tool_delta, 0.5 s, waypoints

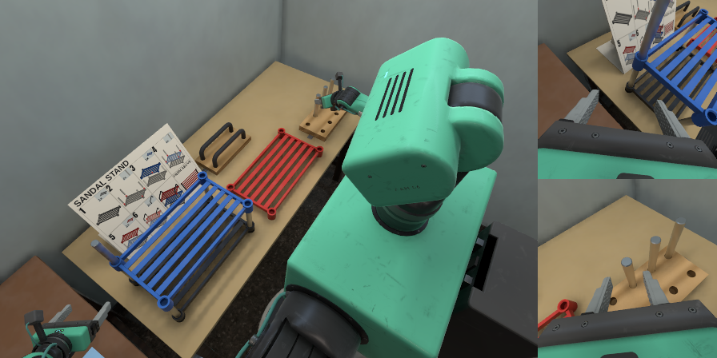R 238 912 1075, -32 62 72, 91 0 41, 50. L -468 841 185, -4 65 76, 100 -1 6, 90. Base. Camera 1074, 0 82 58, 100 0 0

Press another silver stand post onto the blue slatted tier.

R502501522500501500500 L500500500 B500500500
